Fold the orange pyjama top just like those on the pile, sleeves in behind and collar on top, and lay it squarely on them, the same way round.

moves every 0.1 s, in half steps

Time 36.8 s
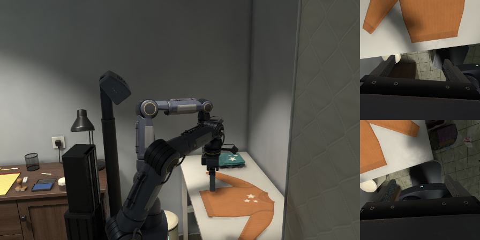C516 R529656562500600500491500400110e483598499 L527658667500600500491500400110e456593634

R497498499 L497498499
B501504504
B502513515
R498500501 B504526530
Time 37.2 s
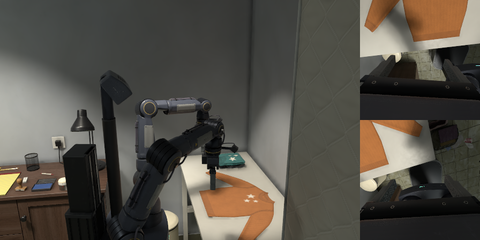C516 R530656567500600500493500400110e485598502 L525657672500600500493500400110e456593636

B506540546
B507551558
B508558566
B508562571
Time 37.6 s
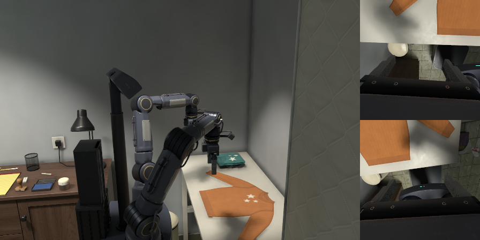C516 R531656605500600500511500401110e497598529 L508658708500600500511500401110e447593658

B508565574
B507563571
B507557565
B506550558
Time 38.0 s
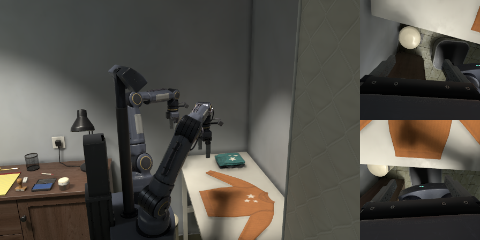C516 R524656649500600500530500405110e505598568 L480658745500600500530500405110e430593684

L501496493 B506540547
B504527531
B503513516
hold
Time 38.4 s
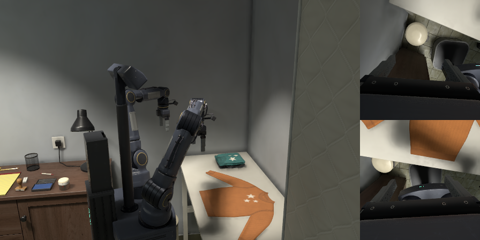C516 R518656665500600499538499407110e507597587 L468658758500600500538500407110e420593695

hold
hold
hold
hold
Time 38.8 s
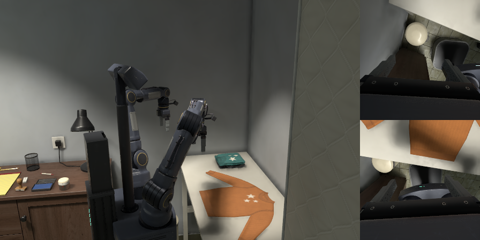C516 R519656665500600500538500407110e507598587 L468658757500600500538500407110e421593695

hold
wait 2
R499500498 L499500498
Re503490501 Le501488502
Re503480501 Le501478502
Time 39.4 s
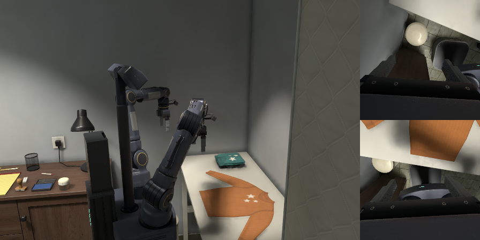C516 R519656665500600500538500407110e507597588 L468658757500600500538500407110e421593695

R498500496e504472500 Le503472503
Re504472500 L498500496e503470503
Re505466502 Le504464505
Re506464504 Le504460505
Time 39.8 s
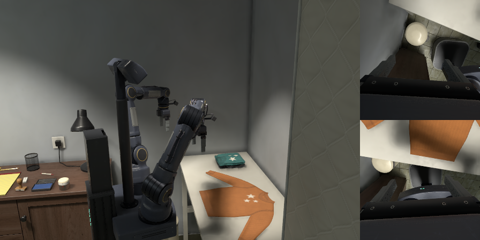C516 R519656665500600500538500407110e508591588 L468658757500600500538500407110e421586695

Re506462504 Le505460506
Re507462506 Le506460508
Re507462506 Le506460508
Re510464507 Le509460509
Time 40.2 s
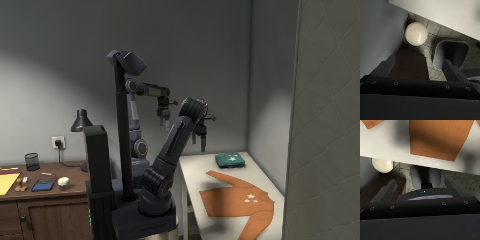C516 R519656665500600500538500407110e509583589 L468658757500600500538500407110e423578697

Re508468507 Le509466509
R499498498e507472506 Le506470508
Re504478505 L497496497e505476506
Re504484505 Le504482505
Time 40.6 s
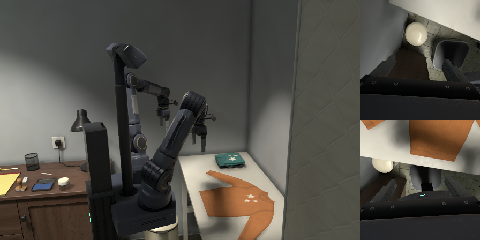C516 R519656665500600500538500407110e511577590 L468658757500600500538500407110e424571699

R498496496
hold
hold
hold
hold
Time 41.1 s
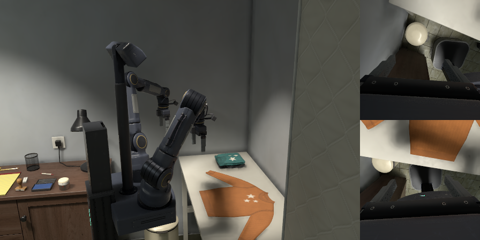C516 R519656665500600500538500407110e511576590 L468658757500600500538500407110e424570699

R517504494503500492497 L528500478503502492497
R534510489507500486493 L557504461508504483493
R543512484509500481500 L568506451508504479500
R544510486509500481490 L566506452508504479493
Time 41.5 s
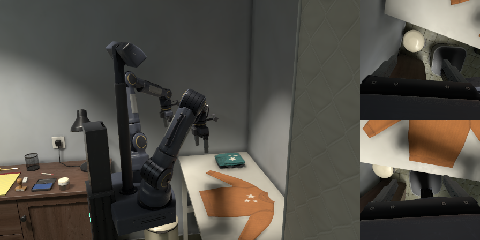C516 R525657663508600503538500407103e510575587 L477659751509600503536500407103e422569696

R543510489509500481500 L569506453507504477500
R543510489507500481497 L569506453508504479496
R542510487507500481500 L568506451508504479500
R542510487509500481496 L568506451508504479497
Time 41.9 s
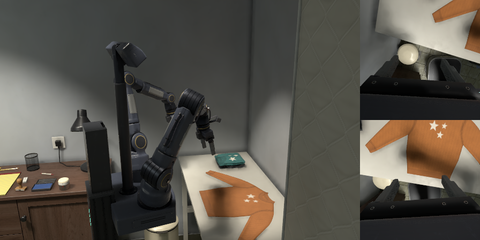C516 R534660661522597508538500407097e509574585 L491661741524597508533500406096e421569695

R542510487509500481500 L566504452507504477500
R543508489510500482497 L566504452508504479497
R543510489510500482500 L568504451510504478500
R539510489508500483500 L562504454508504479500
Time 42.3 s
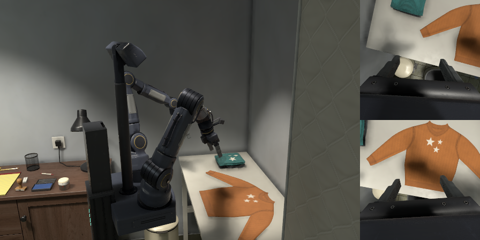C516 R543662659534593514538501407090e508573582 L506662732539591513530500405090e421569695

R523504492503500488500 L539502469
R506500495502500495500
R499498498
L497498499
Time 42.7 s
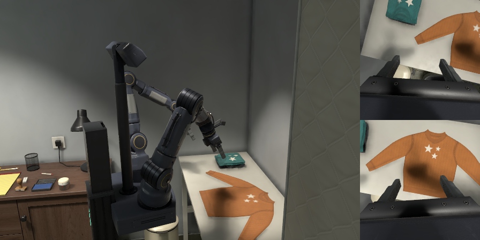C516 R546663658539591516538500407090e507573582 L511663728544589514529500404090e422569696

hold
hold
L497498499
R498498496
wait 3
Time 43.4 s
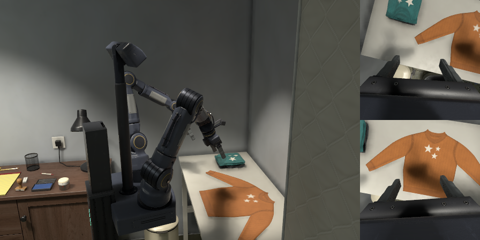C516 R546663658539591516538500407090e507573582 L511663728544589514529500404090e422569696

R529508487499502503496 L506504460499502503497
R559518475498506505493 L515510423499504507493
R576524469498508505500 L521514407498504510500
R574526470498506505489 L519516408498502510490
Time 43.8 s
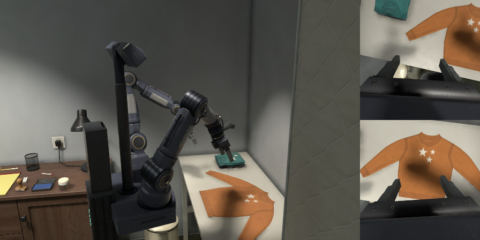C516 R558667654537592514534500406084e511575581 L514665713540591512527500404083e424569697

R568526471498506505500 L516518411498502510500
R566526472499508507497 L517520413496504511497
R565528474499508507500 L518524415496504511500
R562530476498506505496 L517526417496504511497
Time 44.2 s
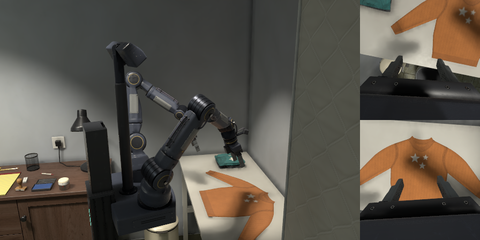C516 R573673648532594511529501404072e519579582 L517670695533594509525501403074e433570700

R557532476498506505500 L515528418496504511500
R554532478498506505496 L514530421496504511497
R551532481498506505500 L515532423498504510500
R549534482498508505497 L515532423498504510497
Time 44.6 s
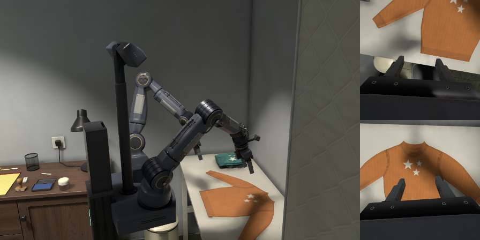C516 R584681644528596508525501403065e526585583 L521677679526596507522501403068e447572701

R545536484498508505500 L514532425496504511500
R539536484498506505497 L513534428496504511497
R536536488498504505500e537536505 L514534430495504509500
R536538488498504505497 L512536431497504508496
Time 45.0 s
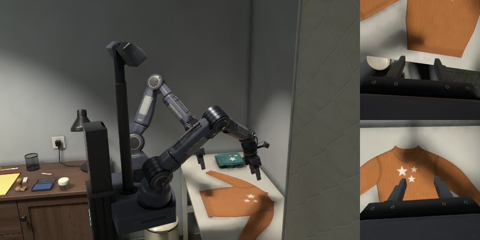C516 R593689641524597505521500402059e534593585 L524684664519598504520500402061e463575697

R533538489500504504500 L512538435497502508500
R531540490500504504497 L510540436497502508497
R531542490500504504500 L511542438499504507500e569532473
R529544491499504503500 L512546440499504507497
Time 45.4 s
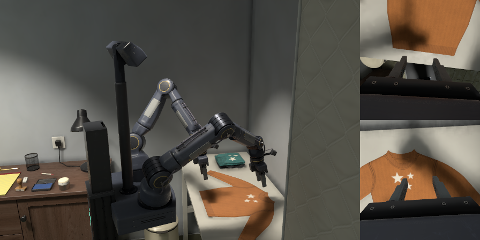C516 R600698638521598504518500402056e540601586 L526693650513599503517501402055e478580691

R529546491499504503500 L511550442497504508500
R527548492500502504495 L509554443497504508496
R525548493500502504500 L508556446499502507500
R522548494500504504497 L508558446499502507497
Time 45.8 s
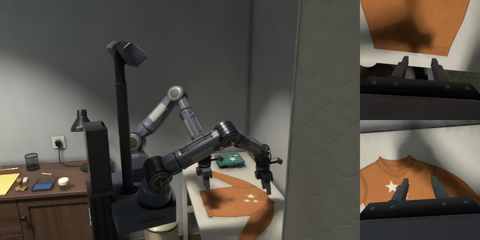C516 R606708637518598503516501401048e545610588 L528705639507600502516501401048e491588682

R518550496499504503500 L509562447499504507500
R517554494497504503497 L509566447499504507497
R514554496498502505500 L508566450498504505500
R510550498500502504500 L506560455498502505500
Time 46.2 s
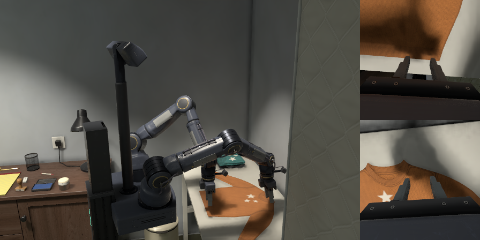C516 R610720636514599502513500401045e549620591 L531719628501600501513501401045e502600672

R504530500 L503536472
L499514489498500501500
hold
R496498502 L497498503
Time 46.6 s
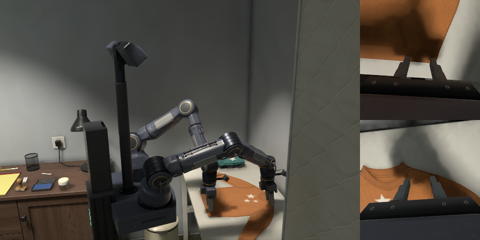C516 R610723636514599502513500401045e550624591 L531722625500600500513500401045e505604669

hold
L498498501
R499498503 L498498501
R497496503
hold
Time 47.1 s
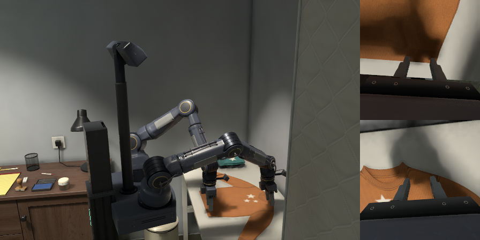C516 R610723636514599502513500401045e550624592 L531722625500600500513500401045e505604670

L498498501
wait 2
R498510501 L498510501
R498522501 L498522501
R497526499 L496528502
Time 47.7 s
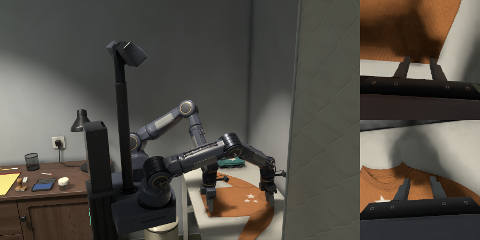C516 R610725636514599502513500401045e550626592 L531724625500600500513500401045e506605669

R497520499 L499524503e512522501
R497514499 L498516501
R498510501 L498510501
R498506501 L498506501
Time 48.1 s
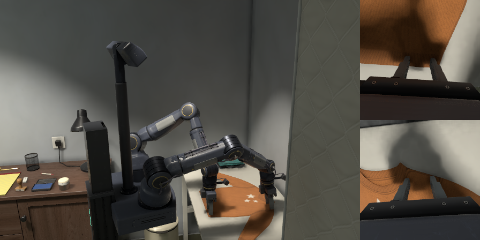C516 R610728636514599502513500401045e551628593 L531728626500600500513500401045e507608669

hold
hold
R498506501500502500490 L498504501500500500490
R498504501500502500490 L498502501500500500490
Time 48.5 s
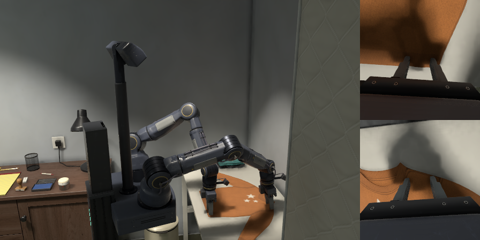C516 R610728636514599502513500401045e551628593 L531728626500600500513500401045e507608669

R498504501500500500490 L498502501500500500490
hold
R497504499500500500493 L496502502500500500490
L496502500500502500495
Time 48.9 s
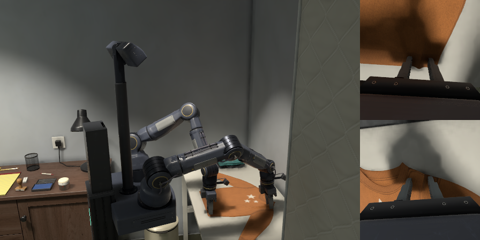C516 R610728636514599502512500401035e551628593 L531728626500600500513500401036e507608669

hold
hold
L496504502500500500504
R497504499500500500493 L496504502500500500493
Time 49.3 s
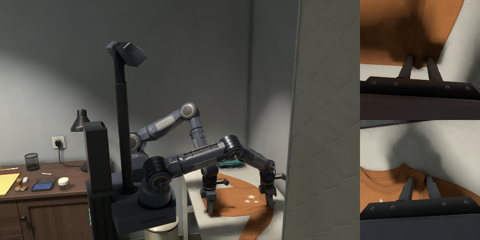C516 R610728636514599502512500401030e551628593 L531728626500600500512500401032e507608669

L496502502500500500490
L496502502500500500490
L496504502500500500490
L496502502501500502496
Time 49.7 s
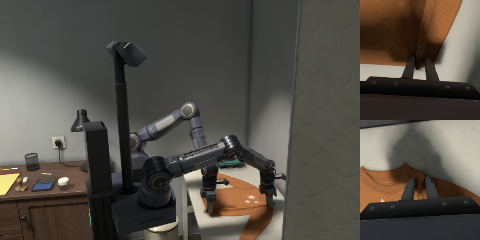C516 R610728636514599502512500401023e551628593 L531728626501600500512500401023e507608669

L497502499501500502503
R497504499500500500503 L497504499500500500500
hold
hold
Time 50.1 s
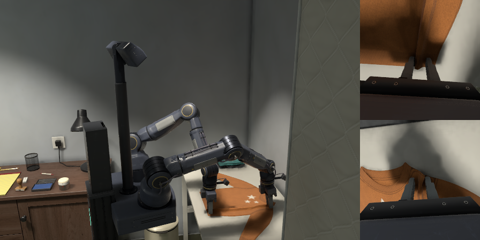C516 R610728636514599502512500401023e551628593 L531728626500600500512500401026e507608668

hold
R497504499500500500494 L496502502500500500490
R497504499500500500490 L496502502500500500490
R497504499500500500490 L496504502500500500490
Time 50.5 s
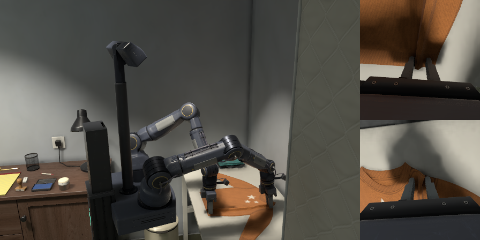C516 R610728636514599502512501401017e551628593 L531728626500600500512500401026e507608668

hold
R497504499500500500503
L496502500500500500504
R497504499500500500493 L496502500500500500496
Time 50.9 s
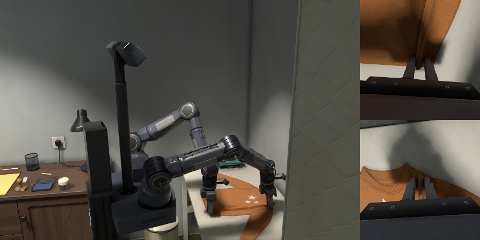C516 R610728636514599502512501401019e551628593 L531728626500600500512500401020e507608668

R497504499499500498490
R497504499499500498490
hold
R497504499498500501504
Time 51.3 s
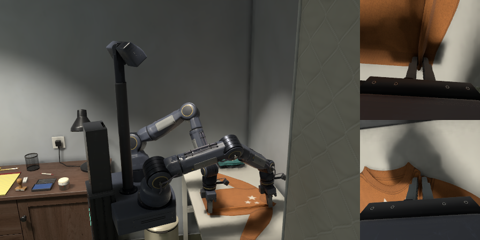C516 R610728636514599502512500401009e551628593 L531728626501600500512500401012e507608668

hold
R497504499500500500497 L498504501500500500495
R497504499500500500494
L496502502500500500503
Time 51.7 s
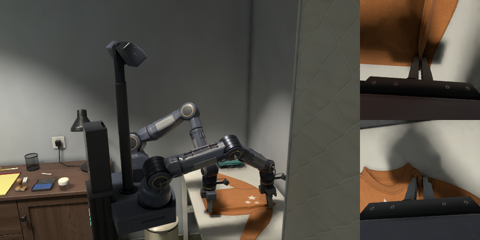C516 R610728636514599502512500401013e551628593 L531728626501600500512500401005e507608668

hold
hold
R497504499500498500503
R497504499500498500495 L497504499501500502495
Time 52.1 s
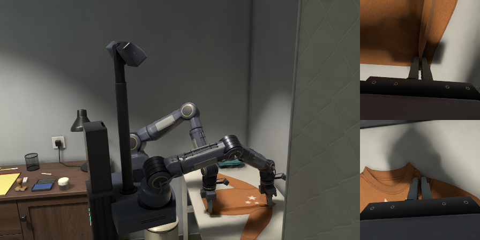C516 R610728636514599502513500401006e551628593 L531728626501600500512500401006e507608668

R497504499500500500500
L496502502
hold
hold
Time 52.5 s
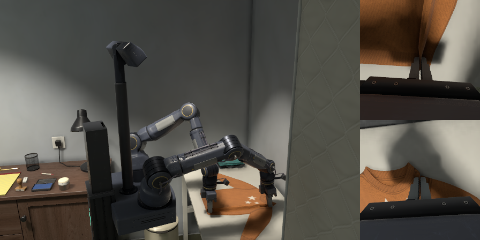C516 R610728636514599502513500401003e551628593 L531728626500600500513500401004e507608668

hold
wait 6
R497490499 L496488502
R497474499501500497500 L496472500
R498460501500500496500 L496460500
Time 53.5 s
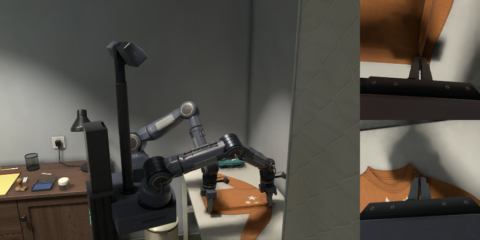C516 R610725636515599502512501401003e551626592 L531725626500600500512500401004e506607669

R498454501500500496500e495474489 L496456500
R498450501 L496454500
R500448500501500497500 L496452500
R498444501504500494500 L497446499495500498500
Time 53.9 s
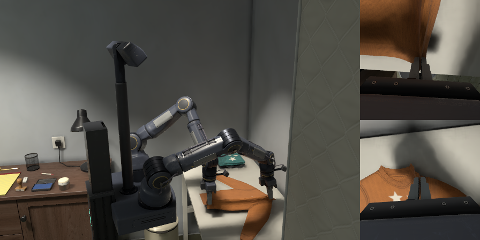C516 R610715636517598503512501401003e549619590 L531715626500600500512500401004e503601672

R498444501507500492500 L497446497489500496500
R499440498509500491500 L497442495485500496500
R498438496508502494500 L497442493486500498500
R498434496508502494500 L497436493488500497500e474478543
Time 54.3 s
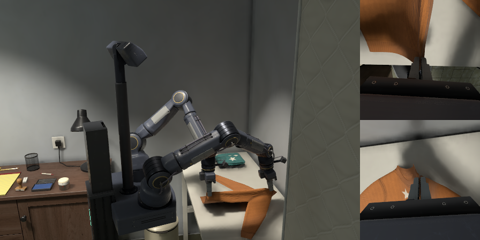C516 R610703636522597508512506401003e545610585 L530703624503600490512490401004e497594679

R497432495510500493500 L496436491487500495500
R498428492510500493500 L495432489485500496500
R498424490510500493500 L497428488486500498500
R497422488510502493500 L497426488488500497500
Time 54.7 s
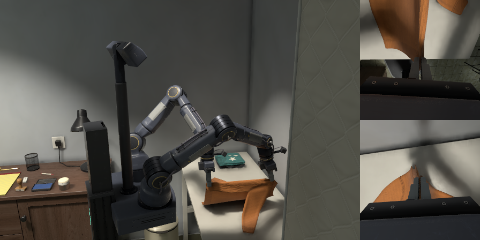C516 R610688634527595515512512402003e541601579 L530688622505598481512480403004e490589687

R496418486509502491500 L496422486487500495500
R494416487507500492500 L494420487485500496500
R494414487508500494500 L494418487486500498500
R495412485510500493500e472470462 L496416486486500498500
